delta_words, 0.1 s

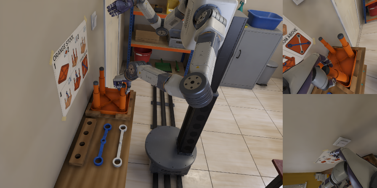R -96 295 1146, -3 -14 -99, -90 43 -3, 96, tips 15 -12 123, 21 106 124, 4 106 125, -13 107 122, -28 104 102. L -32 660 854, 1 100 0, 73 -1 -69, 34, tips 15 -22 124, 24 -71 125, 6 -71 125, -10 -40 66, -21 -39 59. Base. Camera 839, 6 62 78, 99 -10 0

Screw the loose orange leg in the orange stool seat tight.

R right 0 L left 1 near 1 tipnear 1 ccw 23t500500500i500500500m500500500r500500499l501500500 B500500500
